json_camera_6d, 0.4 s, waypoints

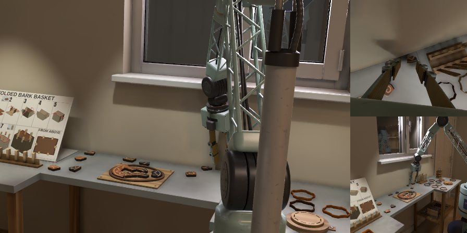R 196 184 1728, 12 90 42, 72 21 -66, 58. Base. Camera 586, 5 -98 -21
{"arm": {"position": [0.196, 0.184, 1.728], "rotation": [0.686, -0.376, 0.622, 0.718, 0.214, -0.662], "gripper": 0.058}, "base": [0.000, 0.000, 0.000]}

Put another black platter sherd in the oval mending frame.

{"arm": {"position": [0.217, 0.192, 1.732], "rotation": [0.609, -0.429, 0.667, 0.780, 0.168, -0.603], "gripper": 0.058}, "base": [0.000, 0.000, 0.000]}
